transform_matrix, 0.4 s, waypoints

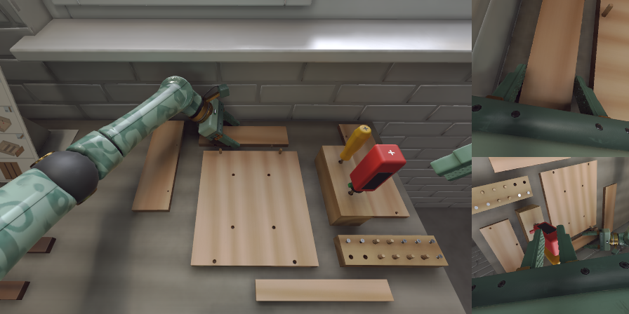R 332 -299 264, 0 50 -87, -2 87 50, 20. L 610 2 20, 5 -67 -74, -100 1 -7, 72. Base. Head 0 55. Camera 171 0 523, 57 0 -82, 0 -100 0
right matrix: -1.000 -0.015 -0.005 0.332 -0.016 0.867 0.498 -0.299 -0.004 0.498 -0.867 0.264; gripper: 0.020
left matrix: -0.049 -0.998 0.046 0.610 -0.740 0.005 -0.672 0.002 0.670 -0.067 -0.739 0.020; gripper: 0.072
base: 0.000 0.000 0.000
head: 0.000 0.960

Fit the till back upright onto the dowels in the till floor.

right matrix: -1.000 -0.015 -0.005 0.332 -0.016 0.867 0.498 -0.299 -0.003 0.498 -0.867 0.264
left matrix: -0.049 -0.998 0.046 0.601 -0.746 0.006 -0.666 0.003 0.664 -0.067 -0.745 0.040; gripper: 0.062
head: -0.002 0.960
